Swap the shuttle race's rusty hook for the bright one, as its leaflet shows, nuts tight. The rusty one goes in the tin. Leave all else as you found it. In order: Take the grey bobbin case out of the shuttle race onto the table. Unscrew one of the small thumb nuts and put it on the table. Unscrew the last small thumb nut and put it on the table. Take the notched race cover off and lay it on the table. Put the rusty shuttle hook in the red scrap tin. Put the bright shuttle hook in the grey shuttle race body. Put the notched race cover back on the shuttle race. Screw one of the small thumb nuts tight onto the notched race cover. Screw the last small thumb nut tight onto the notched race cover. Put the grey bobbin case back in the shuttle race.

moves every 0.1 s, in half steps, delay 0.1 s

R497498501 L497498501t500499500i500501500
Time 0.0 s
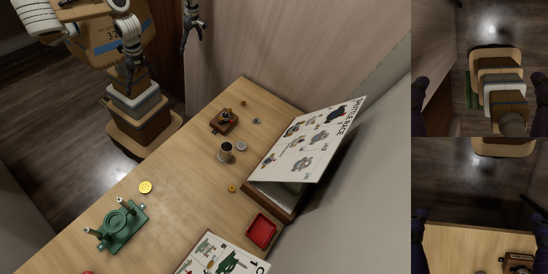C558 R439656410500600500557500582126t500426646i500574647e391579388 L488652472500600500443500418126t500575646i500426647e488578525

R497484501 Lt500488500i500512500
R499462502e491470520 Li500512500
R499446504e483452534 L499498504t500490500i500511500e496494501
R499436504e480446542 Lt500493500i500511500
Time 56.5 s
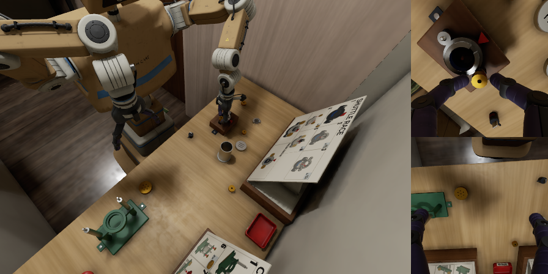C558 R453638335500600500571500570126t500426646i500574647e397564336 L526688393500600500499500400026t500522646i500479646e531590441

L499498502498610499500
L499498502498612499500e501502498
L497496501500612500500
L497496501500610500500e501506498
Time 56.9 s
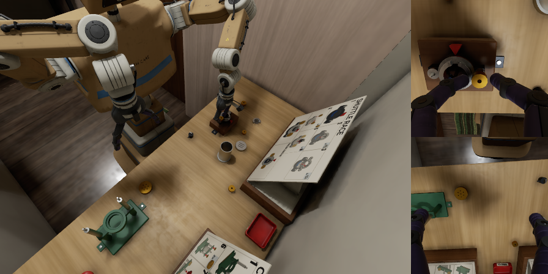C558 R453638335500600500571500570126t500426646i500574647e397564336 L526688393500600500426500433026t500522646i500479646e531590441

L499498502500612500500
L499498504500602500500
L497496501500564500500
L497498501500522500500
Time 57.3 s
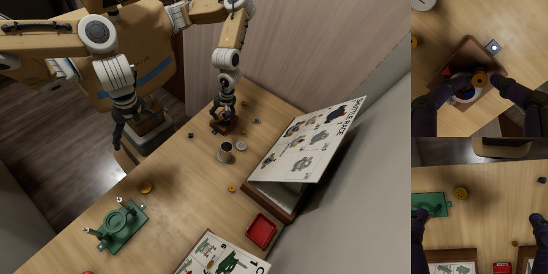C558 R453637335500600500571500570126t500426646i500574647e397564336 L526688393500600500400500496026t500522646i500479646e530589441

hold
hold
Lt500496500i500504500
hold
Lt500496500
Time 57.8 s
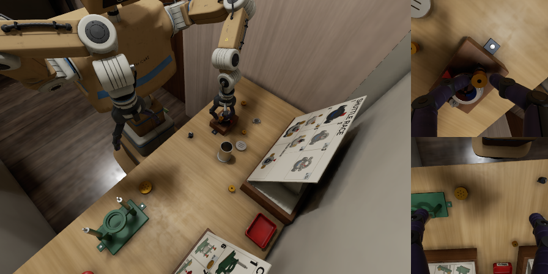C558 R453638335500600500571500570126t500426646i500574647e397564336 L526688393500600500400500498021t500519646i500481646e530589440

Lt500496500i500504500
Lt500496500i500504500
Lt500501500i500499500
Lt500497499i500506498
Lt500492497i500512496
L499496502500492500500t500489496i500516494
L499496502500454500500
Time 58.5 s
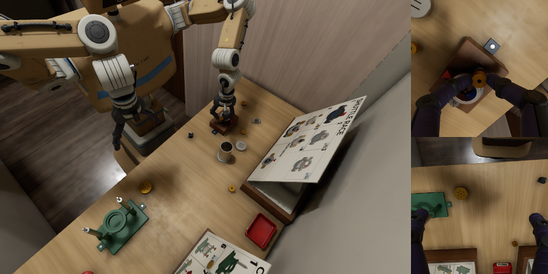C558 R453638335500600500571500570126t500426646i500574647e397564336 L526688393500600500400500497015t500516646i500484646e530589440

L497498501500412500500t500489495i500515494
L497498501500394500500
L499496502500392500500t500489496
L499496502501388498500
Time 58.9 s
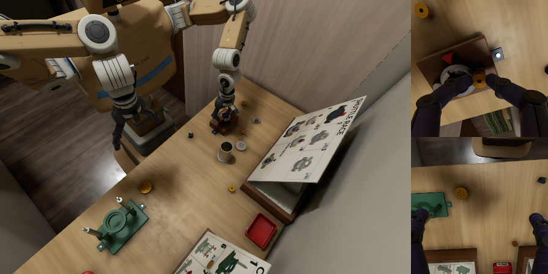C558 R453638335500600500571500570126t500426646i500574647e397564336 L526688393499600500428500431014t500515645i500485646e533593441

L497496501501388498500
L497498501500388500500e505514498
L499498502500390500500
L499496502500390500500
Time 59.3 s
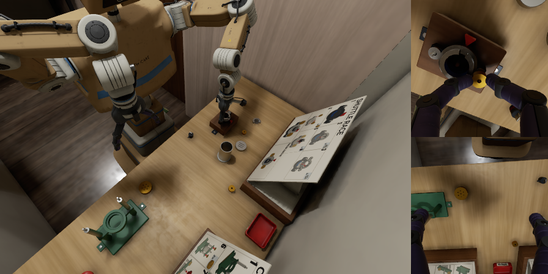C558 R453637335500600500571500570126t500426646i500574647e397564336 L526688393500600500503500400014t500515646i500485646e535596442

L497496501500390500500
L497498501500390500500e499500497
L499498502500388500500
L497496501500388500500e498502495
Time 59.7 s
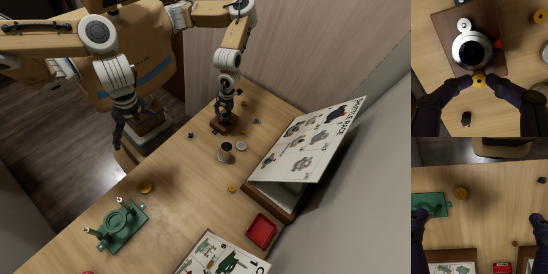C558 R453638335500600500571500570126t500426646i500574647e397564336 L526688393500600500568500427014t500515646i500485646e535598442

L497498501500388500500e498502495
L497498501500390500500
L497496501500390500500e498500495
L499498502500390500500
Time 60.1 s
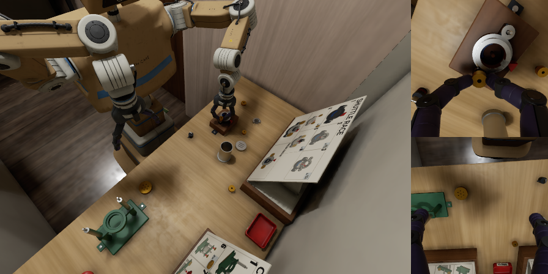C558 R453638335500600500571500570126t500426646i500574647e397564336 L526688393500600500599500512014t500515646i500485646e536598442

L497498501500388500500e497498497
L497496501499388502500
L497496501500388500500e497498497
L499498502500388500500e498500495
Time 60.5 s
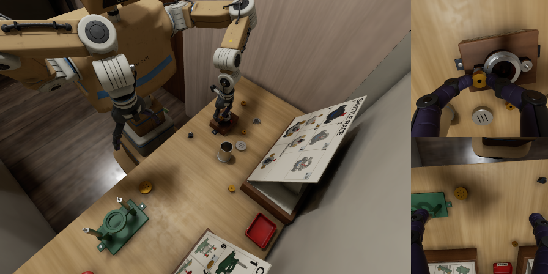C558 R453638335500600500571500570126t500426646i500574647e397564336 L526688393500600500557500582014t500515646i500485646e535598442

L497498501500392500500
L497498501500390500500e499500497
L499498502500396500500
L499498502500436500500
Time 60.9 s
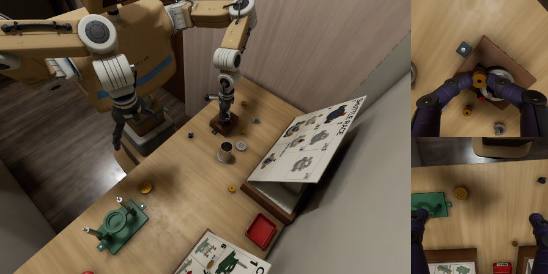C558 R453638335500600500571500570126t500426646i500574647e397564336 L526688393500600500480500598014t500515646i500485646e536598442

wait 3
Lt500494498i500508497
Lt500501500i500501500
Lt500502500i500498500
Lt500504500i500496500
